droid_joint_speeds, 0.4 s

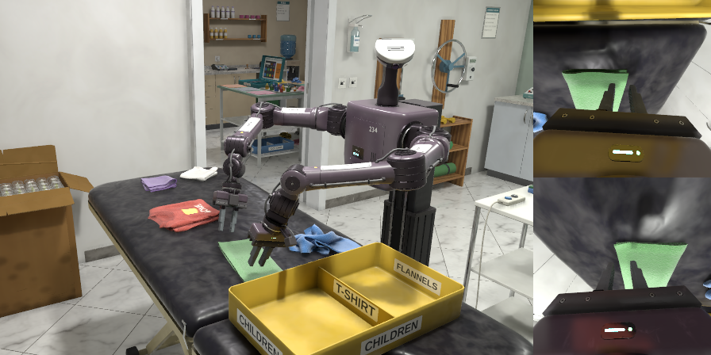R joints 92 47 -103 93 -52 0 55, 588 -161 907, 30 31 -90, -95 20 -25, 28. L joints 91 33 -100 78 -59 5 42, 623 108 915, 23 -30 -93, 97 -4 25, 25. Torso joints 722. Base. Camera 1244 1192 1576, -49 -82 -31, -86 51 2

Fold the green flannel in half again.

[-0.01, 0.07, 0.13, 0.28, -0.10, -0.28, 0.67, 0.68, 0.14, 0.18, 0.00, 0.23, -0.09, 0.04, 0.07, 0.78, -0.001, 0.000, 0.000, 0.000]
